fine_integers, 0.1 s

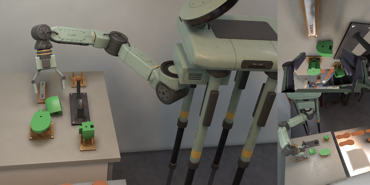R 753 -36 84, -16 46 -88, -98 -20 7, 103. Base. Camera 584 1336 1072, -13 -80 -58, -99 9 9
75344,-3566,8387,-21611,18028,6189,10279,0,0,0

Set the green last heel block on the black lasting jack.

75229,-3401,7670,-20554,18443,8187,10281,-2,3,0
